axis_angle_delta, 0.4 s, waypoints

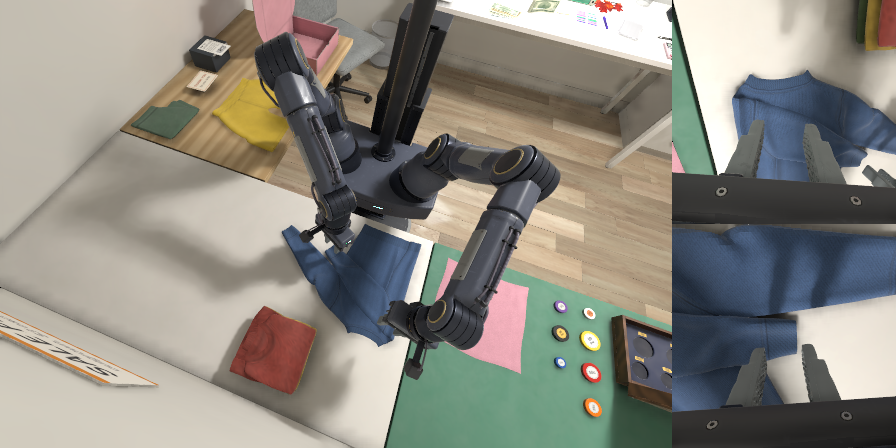R 406 -17 59, 0 1 -100, -47 -88 0, 32. L 579 198 136, -3 -31 -95, -10 -95 31, 35. Base. Camera 770 96 864, -47 -14 -87, -39 92 6

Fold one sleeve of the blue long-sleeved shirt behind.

right position: 0.2 0.5 -4.4; rotation: -0.46 -0.83 0.32 0.2
left position: 0.0 -0.1 0.0; rotation: 0.87 0.04 -0.48 0.1
base: 0.0 0.0 0.0
